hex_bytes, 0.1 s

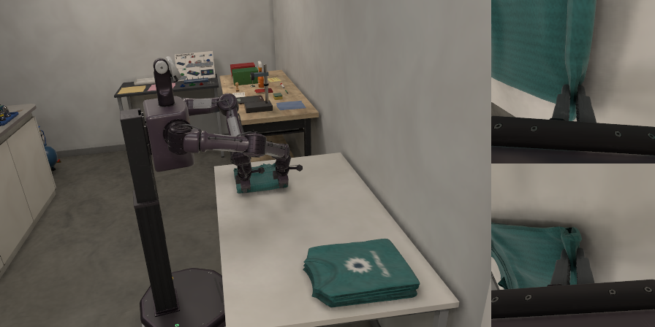R 109 1023 1952, -5 87 50, 9 50 -86, 8. L -81 1023 1927, -5 86 50, 9 50 -86, 8. Base. Camera 1048, -3 41 91, 100 7 0

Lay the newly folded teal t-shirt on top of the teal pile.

8097C67C5800800800F107FE7C27C7800800800F0F800800800
